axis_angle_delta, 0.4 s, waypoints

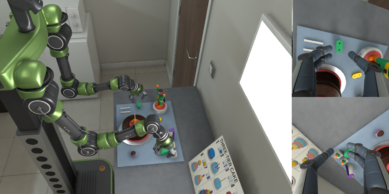R 593 -250 175, 0 1 -100, -85 53 0, 32, tips 0 -25 146, 12 24 147, -12 24 147. L 487 238 104, 7 21 -98, 99 12 9, 40, tips 0 29 145, 12 -28 146, -12 -28 147. Base. Camera 435 -959 1370, 6 69 -72, 100 -9 0

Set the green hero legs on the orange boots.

right position: 0.0 0.0 0.0; gripper: 3.2; thumb: 0.0 0.0 0.0; index: 0.0 0.0 0.0; middle: 0.0 -0.1 0.0
left position: 0.2 0.7 -6.1; rotation: 0.44 -0.41 0.80 1.3; gripper: 3.9; index: 0.0 0.0 0.0; middle: 0.0 0.0 0.0
base: 0.0 0.0 0.0
